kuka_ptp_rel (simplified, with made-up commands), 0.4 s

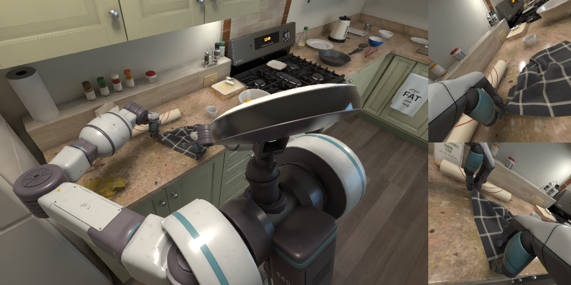R joints 68 44 -60 130 25 -106 85, 594 -142 936, 0 0 -100, 93 -37 0, 34, tips 21 31 153, 29 85 154, 6 85 155. L joints 104 32 -92 90 70 -49 22, 810 -16 970, 1 0 -100, -74 67 -1, 0, tips 20 -47 153, 30 -65 155, 3 -60 154. Torso joints 488. Base. Camera -66 287 1796, 55 -45 -71, -60 -80 4

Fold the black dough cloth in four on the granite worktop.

R: PTP_REL {A1 -0.35, A2 0.02, A3 -0.18, A4 -0.31, A5 -0.41, A6 0.48, A7 -0.01}
R: GRIP(33.9)
R: SET_middle({middle_x -1.0, middle_y 0.0, middle_z 0.0})
L: PTP_REL {A1 -0.01, A2 -0.06, A3 0.00, A4 -0.13, A5 0.06, A6 0.01, A7 -0.08}
